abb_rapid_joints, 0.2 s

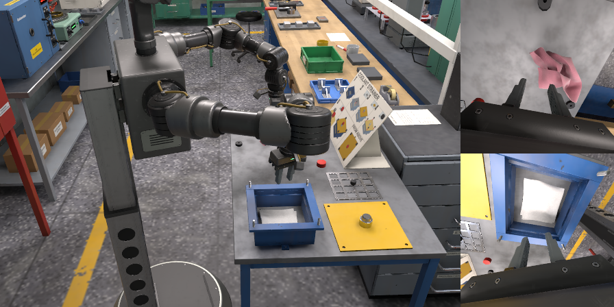R joints 99 48 -108 127 -68 2 69, 415 -256 1027, -2 17 -98, -99 -16 0, 33. L joints 91 25 -109 81 -71 4 129, 585 233 965, 1 -1 -100, 29 96 -1, 45. Torso joints 840. Base. Camera -44 -1238 1814, 23 81 -54, 96 -29 -3
T_ROB_R: MoveAbsJ [99.5,47.6,-108.4,127.0,-67.8,1.8,69.2], vmax, fine, tool0;
T_ROB_R: g_MoveTo 33.1;
T_ROB_L: MoveAbsJ [91.0,25.3,-109.2,80.9,-70.8,3.6,129.0], vmax, fine, tool0;
T_ROB_L: g_MoveTo 44.5;
Set_torso [840.4];
Set_base [0.0,0.0,0.0];

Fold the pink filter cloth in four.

T_ROB_R: MoveAbsJ [99.7,48.9,-108.4,127.1,-68.0,2.0,68.1], vmax, fine, tool0;
T_ROB_R: g_MoveTo 36.1;
T_ROB_L: MoveAbsJ [90.2,26.0,-109.6,74.8,-70.9,5.0,128.7], vmax, fine, tool0;
T_ROB_L: g_MoveTo 46.5;
Set_base [-0.1,0.0,0.0];
